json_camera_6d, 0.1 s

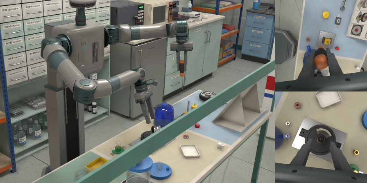R 71 150 1958, 28 93 23, -42 33 -85, 53. L 271 -139 2198, 6 94 34, 95 6 -31, 29. Base. Camera 1020, 3 -92 -38
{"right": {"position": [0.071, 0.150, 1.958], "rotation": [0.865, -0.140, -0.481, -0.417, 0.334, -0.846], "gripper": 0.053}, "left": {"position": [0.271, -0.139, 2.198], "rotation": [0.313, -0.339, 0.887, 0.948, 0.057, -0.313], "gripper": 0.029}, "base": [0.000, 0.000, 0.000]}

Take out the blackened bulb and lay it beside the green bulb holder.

{"right": {"position": [0.081, 0.184, 1.967], "rotation": [0.865, -0.141, -0.482, -0.416, 0.334, -0.846], "gripper": 0.049}, "left": {"position": [0.271, -0.139, 2.198], "rotation": [0.313, -0.339, 0.887, 0.948, 0.057, -0.313], "gripper": 0.019}, "base": [0.000, 0.000, 0.000]}
